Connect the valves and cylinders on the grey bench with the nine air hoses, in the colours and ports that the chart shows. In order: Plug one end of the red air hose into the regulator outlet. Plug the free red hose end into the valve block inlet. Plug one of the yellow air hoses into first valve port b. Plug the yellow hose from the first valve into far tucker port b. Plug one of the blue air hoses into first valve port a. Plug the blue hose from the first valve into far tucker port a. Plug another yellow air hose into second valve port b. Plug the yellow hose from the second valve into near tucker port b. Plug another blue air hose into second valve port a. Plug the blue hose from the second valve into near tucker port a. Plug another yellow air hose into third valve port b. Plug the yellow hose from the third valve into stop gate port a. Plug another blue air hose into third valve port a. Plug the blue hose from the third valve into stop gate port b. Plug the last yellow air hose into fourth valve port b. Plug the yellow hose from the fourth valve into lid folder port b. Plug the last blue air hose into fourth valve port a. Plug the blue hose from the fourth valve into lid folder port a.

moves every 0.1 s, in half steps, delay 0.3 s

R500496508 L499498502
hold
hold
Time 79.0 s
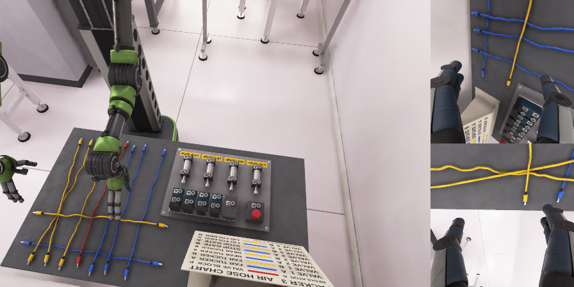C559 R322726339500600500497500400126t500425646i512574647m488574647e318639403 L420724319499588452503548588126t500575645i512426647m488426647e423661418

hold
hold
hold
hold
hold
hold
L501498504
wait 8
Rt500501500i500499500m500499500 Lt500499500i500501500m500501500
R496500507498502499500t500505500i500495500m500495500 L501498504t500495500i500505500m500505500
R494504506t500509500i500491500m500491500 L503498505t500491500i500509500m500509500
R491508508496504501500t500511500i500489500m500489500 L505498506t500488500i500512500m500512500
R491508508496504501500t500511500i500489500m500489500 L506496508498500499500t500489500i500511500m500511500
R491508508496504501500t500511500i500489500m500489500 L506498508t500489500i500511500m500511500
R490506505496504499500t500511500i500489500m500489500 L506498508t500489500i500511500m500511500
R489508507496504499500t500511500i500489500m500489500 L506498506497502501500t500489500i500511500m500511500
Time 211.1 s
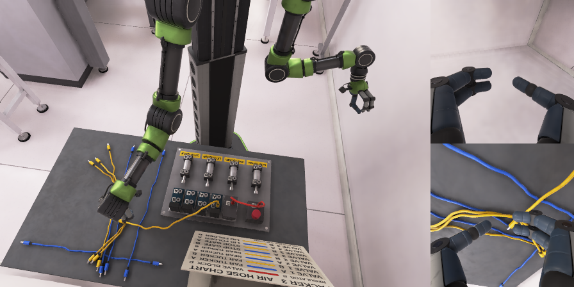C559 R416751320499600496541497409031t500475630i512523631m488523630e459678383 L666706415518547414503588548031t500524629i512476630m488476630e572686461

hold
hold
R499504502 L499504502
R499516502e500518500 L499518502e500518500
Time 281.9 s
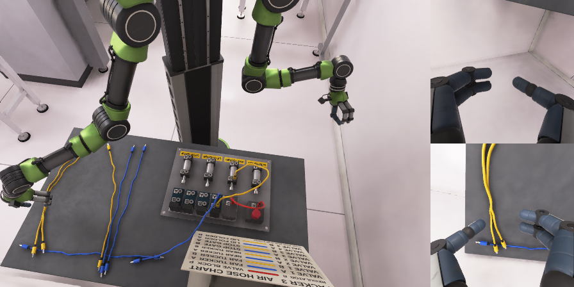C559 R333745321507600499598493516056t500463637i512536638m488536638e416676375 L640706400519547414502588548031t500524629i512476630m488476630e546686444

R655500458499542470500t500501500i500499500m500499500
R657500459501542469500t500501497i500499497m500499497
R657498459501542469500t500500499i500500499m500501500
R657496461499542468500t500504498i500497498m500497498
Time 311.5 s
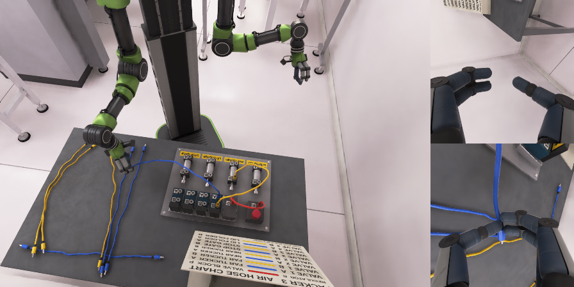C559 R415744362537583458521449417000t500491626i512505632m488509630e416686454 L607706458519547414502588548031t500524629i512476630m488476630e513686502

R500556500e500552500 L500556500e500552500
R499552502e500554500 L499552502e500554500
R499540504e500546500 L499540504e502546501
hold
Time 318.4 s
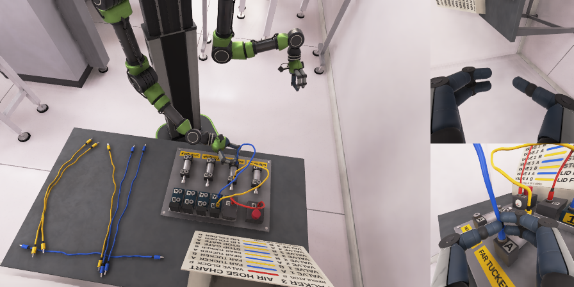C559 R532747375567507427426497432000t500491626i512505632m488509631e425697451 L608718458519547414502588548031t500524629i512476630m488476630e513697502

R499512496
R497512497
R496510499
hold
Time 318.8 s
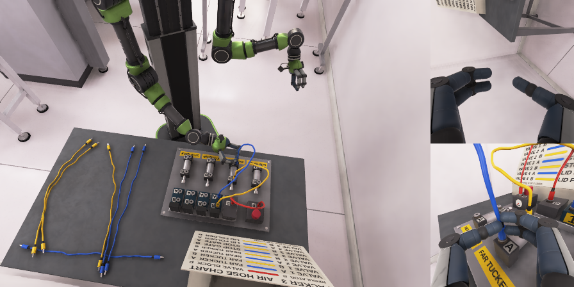C559 R532747374567507427427497432000t500491626i512505632m488509630e425697450 L607718458519547414502588548031t500524629i512476630m488476630e513697502

hold
hold
R496500501
R497494501
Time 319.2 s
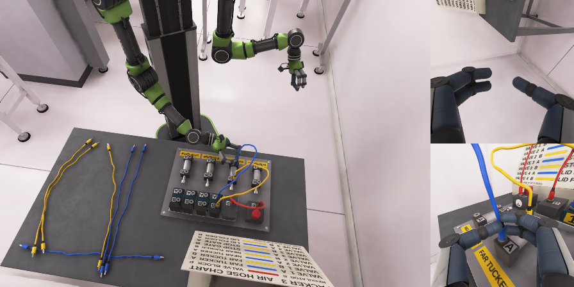C559 R532747374567508427426497432000t500491626i512505632m488509631e425697450 L607718458519547414502588548031t500524629i512476630m488476630e513697502

R497492501t500506496i500494493m500494495
Rt500494501i500507497m500504498
Rt500486503i500515498m500511500
Rt500485504i500516499m500513501
Rt500487503
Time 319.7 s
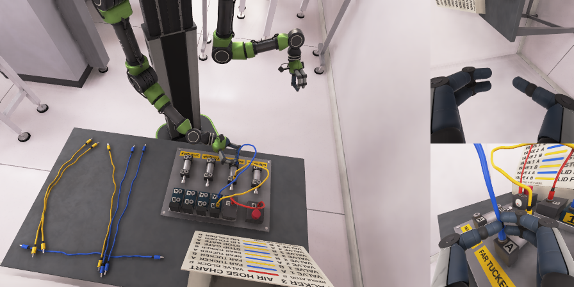C559 R532746374567508426426497432001t500491626i512507632m488510630e424697451 L608718458519547414502588548031t500524629i512476630m488476630e513697502

Rt500495501
Rt500499500i500502500m500502500
R497496501
R494480506
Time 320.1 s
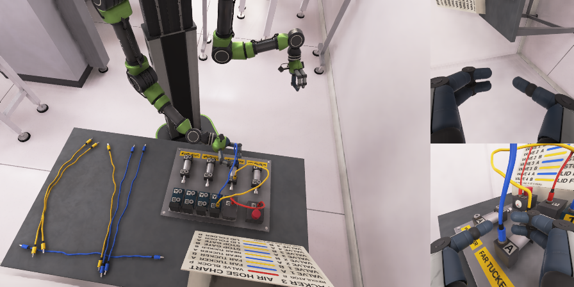C559 R532746374567508426426497432029t500476629i512522631m488522631e424697451 L608718458519547414502588548031t500524629i512476630m488476630e513697502

R487464515t500496500i500504500m500505500
R478456524t500493500i500507500m500508500
R469456532t500496500i500504500m500504500
R459462544t500490504i500510504m500510504
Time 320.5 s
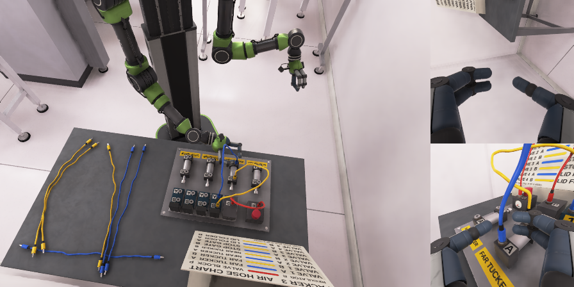C559 R531744375567508426426497432030t500476629i512523631m488523631e422697453 L608718458519547414502588548031t500524629i512476630m488476630e513697502

R450466553t500496502i500504500m500503500
R440472565t500489510i500511510m500511510
R433476573t500488513i500509512m500509512
R431482573t500489512i500508512m500508512
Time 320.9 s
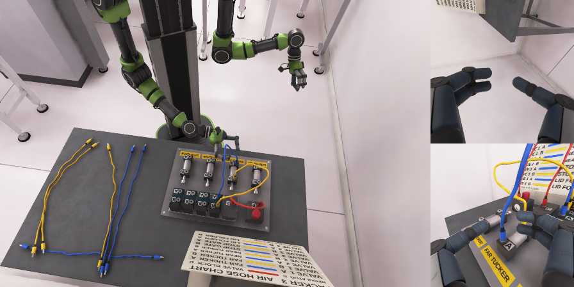C559 R526737381567508426426497432048t500467632i512532633m488532633e414697460 L608718458519547414502588548031t500524629i512476630m488476630e513697502

R437490568m500503506
R456494547i500503503m500503503
R475498526t500500501
hold
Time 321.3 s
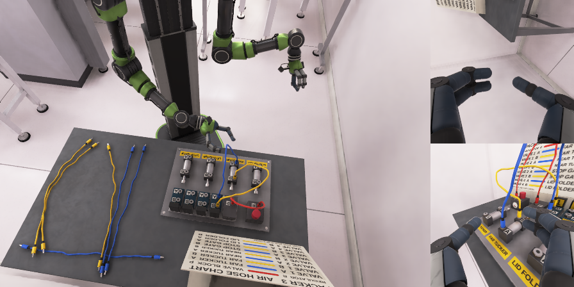C559 R515734393567509426426497432070t500455645i512542645m488542645e401695469 L608718458519547414502588548031t500524629i512476630m488476630e513697502

hold
hold
hold
B498499500
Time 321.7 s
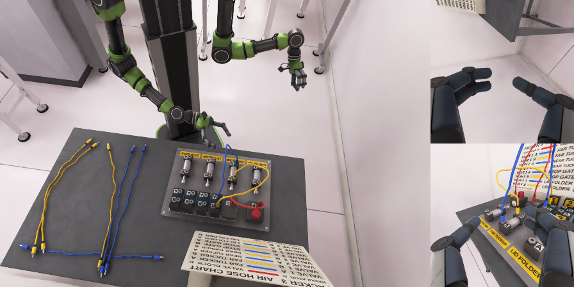C559 R512734396567508426426497432073t500454646i512544646m488544646e398695471 L608718458519547414502588548031t500524629i512476630m488476630e513697502

B490498500
B478495500
B465492500
B454489500
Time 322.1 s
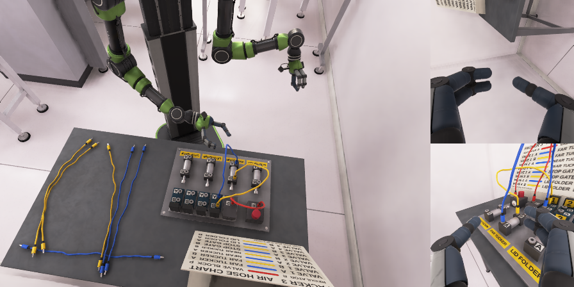C559 R512734396567508426426497432073t500454646i512544646m488544646e397695472 L607718458519547414502587548031t500524629i512476630m488476630e512697503

B445487500
B439486500
B435485500
B433484500
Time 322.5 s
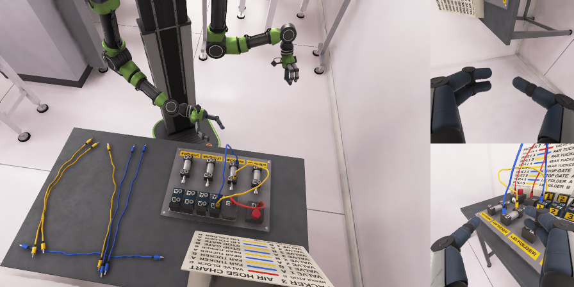C559 R501734411567508426426497432073t500454646i512544646m488544646e386694487 L596718473519547414502588548031t500524629i512476630m488476630e501697517

B434484500
B436485500
B441486500
B448488500
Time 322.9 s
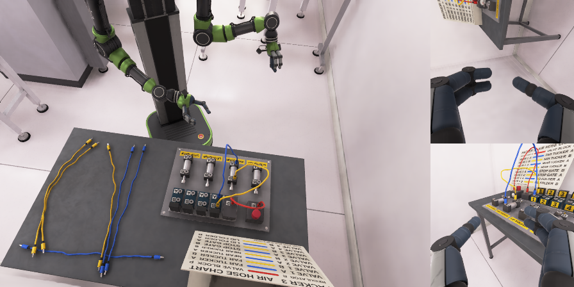C559 R484734433567508426426497432073t500454646i512544646m488544646e370695509 L580718495519547414502588548031t500524629i512476630m488476630e485697539

B458490500
B468493500
B480495500
hold
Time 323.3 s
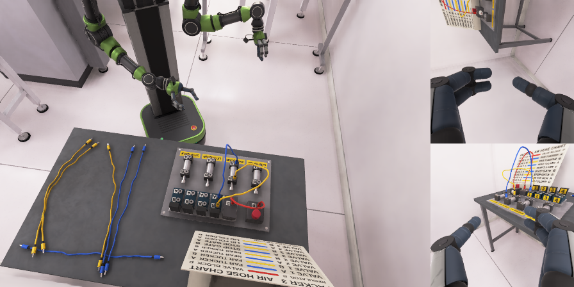C559 R470734452567507426426497432073t500454646i512544646m488544646e357695527 L565717514519547414502588548031t500524629i512476630m488476630e472697557

hold
hold
hold
hold
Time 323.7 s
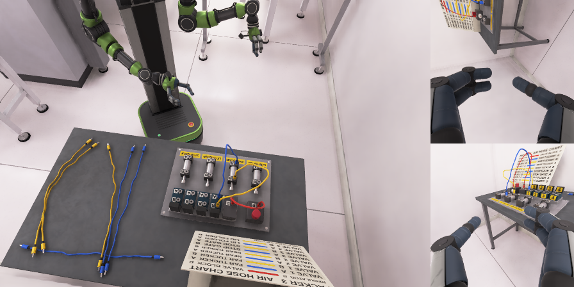C559 R468734456567508426426497432073t500454646i512544646m488544646e354695531 L563717518519547414502588548031t500524629i512476630m488476630e469697562

hold
R492498500502500501500t500504495i500495494m500495494
R490502493t500509489i500490488m500490488
R487502488504502501500t500512485i500488485m500488485
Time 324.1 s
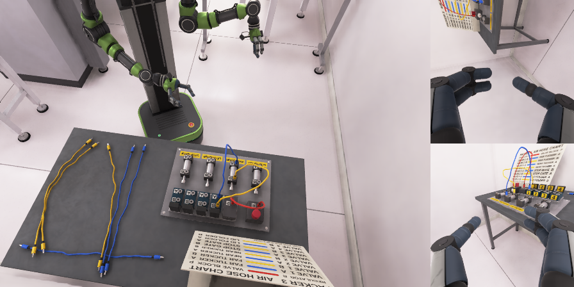C559 R468734455567508426426497432073t500454646i512544646m488544646e353695531 L563718517519547414502588548031t500524629i512476630m488476630e469697561

R484504484506502502500t500511488i500490489m500490489
R472506477511504504500t500511493i500490494m500490494
R456508465517504507500t500500499i500501500m500501500
R432512443526508512500t500508496i500494498m500494498
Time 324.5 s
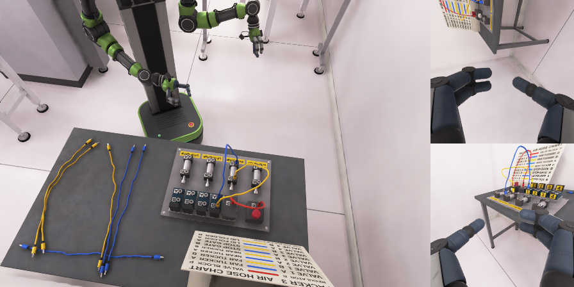C559 R466735454567510426426498433047t500467632i512531632m488531632e354694532 L563718517519547414502588548031t500524629i512476630m488476630e469697561

R409516421534510517500t500502499i500499500m500499500
R391518407543512524500t500509496i500493497m500493497
R382518402548514528500t500502501i500498500m500497500
R376514401549514530500t500504499i500497499m500497499
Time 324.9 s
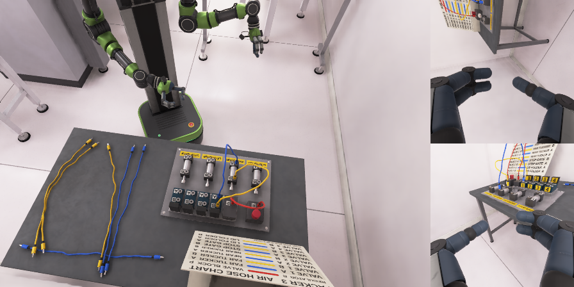C559 R457736446564522426424502435035t500474628i512526630m488526630e356694536 L563718517519547414502588548031t500524629i512476630m488476630e469697561

R372510399549516530500t500498502i500501501m500501501
R369506403549516530500t500499501i500500501m500500501
R367502404551514531500
R365498408551514533500
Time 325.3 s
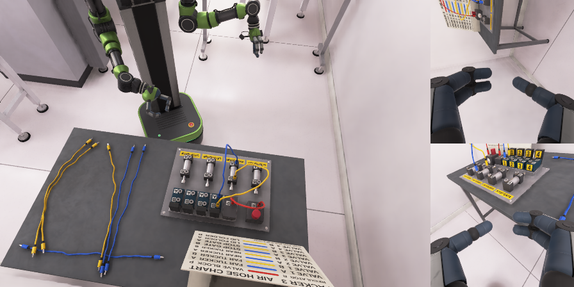C559 R438740430554550432419507441029t500477628i512523630m488523630e365695537 L563718517519547414502588548031t500524629i512476630m488476630e469697561

R365496410551514533500
R364494413551514533500
R362492417551512533500
R362492419553512533500
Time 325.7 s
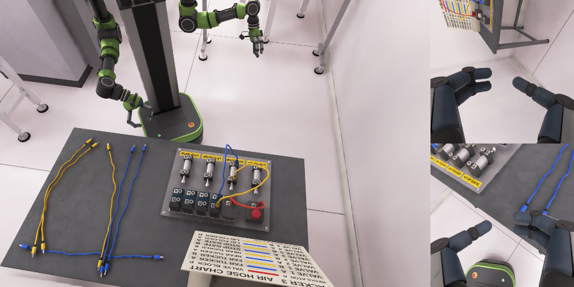C559 R417741415539575446414508449031t500476629i512524631m488523631e372697522 L563718517519547414502588548031t500524629i512476630m488476630e469697561

R363496424552512535500
R367510429556510536500
R379524439558508535500
R409540457549506530500
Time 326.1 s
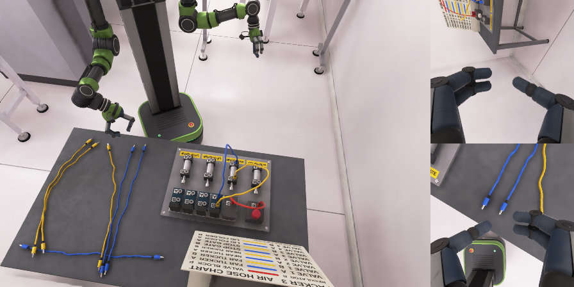C559 R394741402520592468410505457031t500476629i512524631m488523631e371696499 L563718517519547414502588548031t500524629i512476630m488476630e469697561

R443548476537504522500
R473540492521502513500
hold
hold
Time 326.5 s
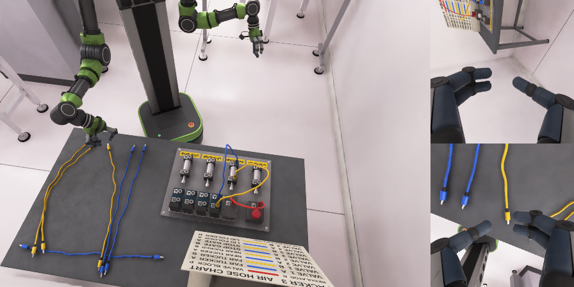C559 R377747395503600495407501462031t500476629i512524631m488523631e368688477 L563718517519547414502588548031t500524629i512476630m488476630e468697561

hold
hold
hold
hold
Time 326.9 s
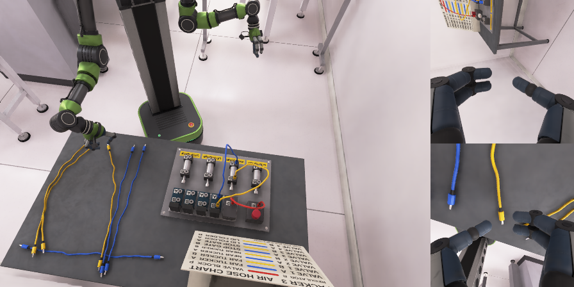C559 R376750395500600500407500463031t500476629i512524631m488523631e368687474 L563718517519547414502588548031t500524629i512476630m488476630e468697561

hold
R502498501
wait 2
R503524505502498501500
R502548507502496501500
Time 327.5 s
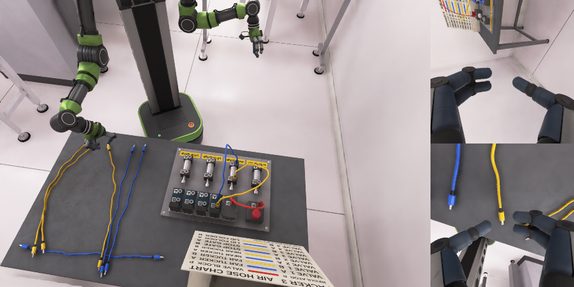C559 R376750394500600499407500462031t500476629i512524631m488523631e368687474 L563718517519547414502588548031t500524629i512476630m488476630e468697561

R503574509
R502582507
R502576507500498500500
R501560504
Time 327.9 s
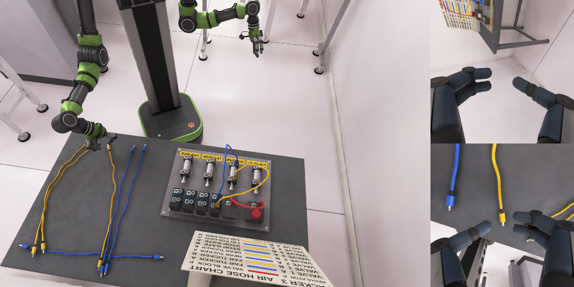C559 R376754395500600500408500461031t500476629i512524631m488523631e368686473 L563718517519547414502588548031t500524629i512476630m488476630e468697561

R499536504
R499518502
hold
R499500502
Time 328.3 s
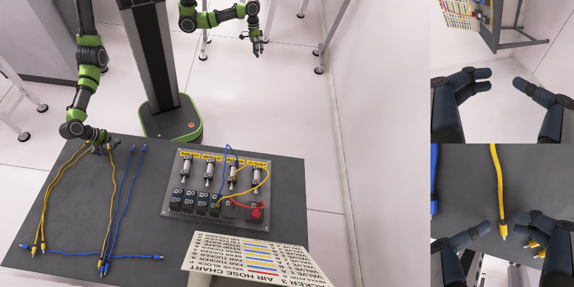C559 R377766396500600501408501460031t500476629i512524631m488523631e368685470 L563718517519547414502588548031t500524629i512476630m488476630e468697561

hold
Rt500503501i500496500m500496500
Rt500504501i500495500m500495500
Ri500495500m500495500
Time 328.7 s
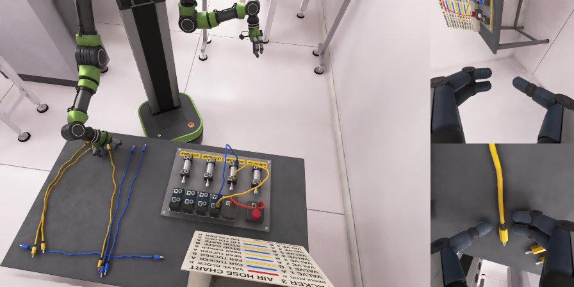C559 R377768396500600501408500460030t500476629i512524631m488523631e368685470 L563718517519547414502588548031t500524629i512476630m488476630e468697561

Rt500505500i500495500m500495500
Rt500505500i500495500m500495500
Rt500505500i500495500m500495500
Rt500504500i500495500m500495500
Rt500504501i500495500m500495500
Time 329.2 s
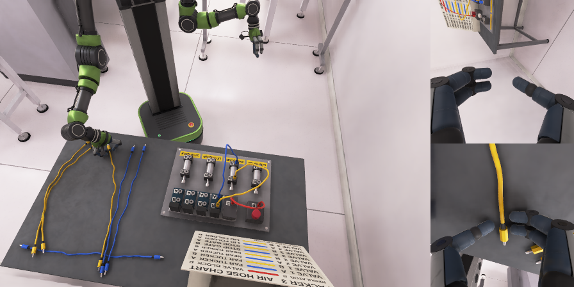C559 R377767396500600501408500460020t500481629i512518631m488517631e368685470 L563718517519547414502588548031t500524629i512476630m488476630e468697561

Rt500504501i500495500m500495500
Rt500504501i500495500m500495500
Rt500499500i500495500m500499500
Rt500499500i500495500
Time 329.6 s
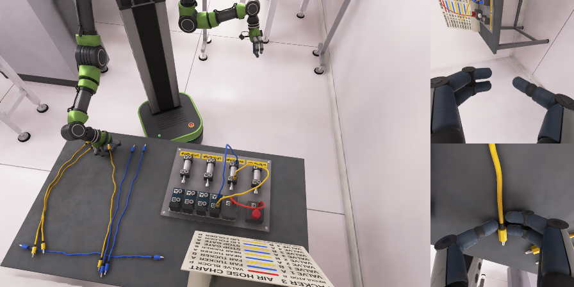C559 R377768396500600501408500460009t500486629i512512631m488512631e368685470 L563718517519547414502588548031t500524629i512476630m488476630e468697561

Ri500494500
R499500502i500494499m500500499
Ri500494499
Ri500498499m500499499
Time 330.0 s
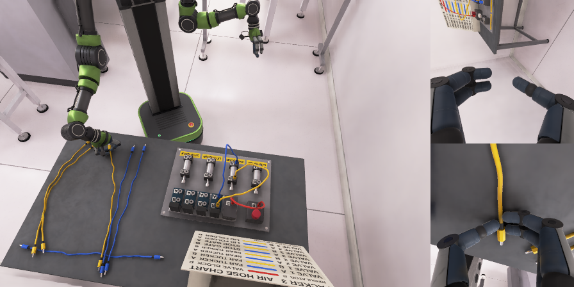C559 R377767396500600501408500460005t500487629i512508631m488511631e368685470 L563718517519547414502588548031t500524629i512476630m488476630e468697561

R499498502t500506496i500495496m500494497
R499492502t500512492i500491493m500490494
R499484502t500516489i500488491m500487493
R499468502
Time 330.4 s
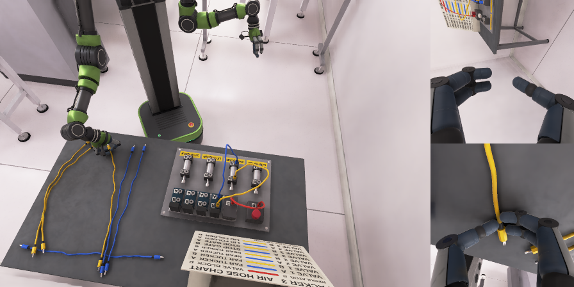C559 R376767395500600500408500460005t500486629i512505632m488511631e368685470 L563718517519547414502588548031t500524629i512476630m488476630e468697561

R501454503i500489493
R501446503
R501444503
R499460502
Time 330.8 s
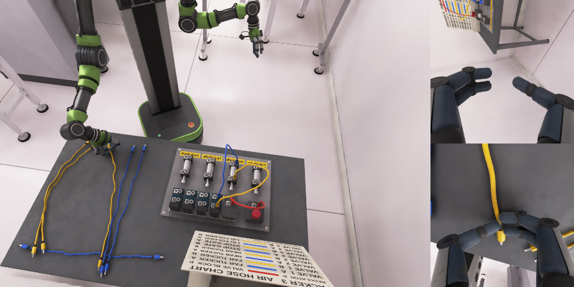C559 R376765395500600500408500460001t500488628i512504630m488508629e368686471 L563718517519547414502588548031t500524629i512476630m488476630e468697561

R499476502i500488493
hold
hold
hold
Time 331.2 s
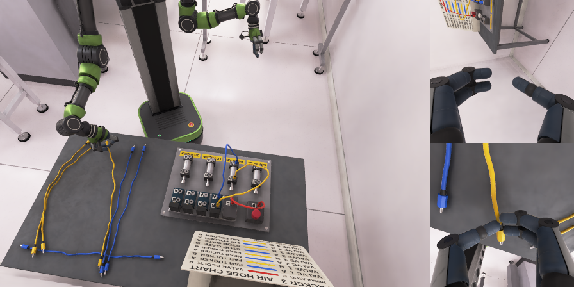C559 R377757396500600500408500460000t500489628i512504630m488508629e368687473 L563718517519547414502588548031t500524629i512476630m488476630e468697561

hold
hold
hold
hold
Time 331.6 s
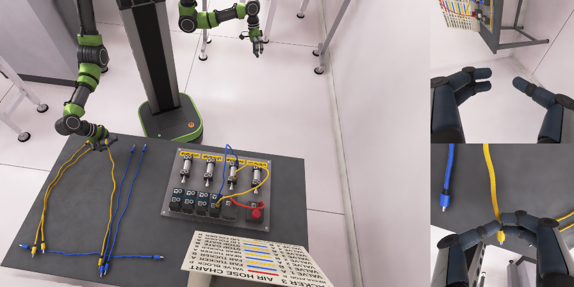C559 R377756396500600501408500460000t500489627i512504630m488508630e368687473 L563718517519547414502588548031t500524629i512476630m488476630e468697561

hold
hold
Rt500513492
hold
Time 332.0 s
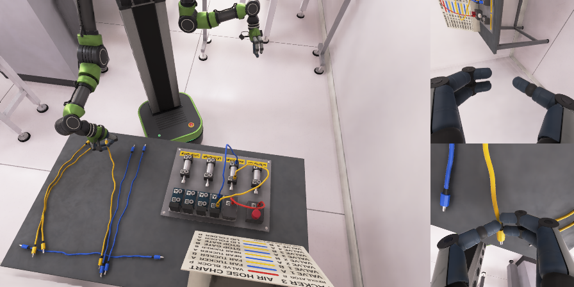C559 R377756396500600501408500460000t500489627i512504630m488508630e368687473 L563718517519547414502588548031t500524629i512476630m488476630e468697561

hold
hold
hold
hold
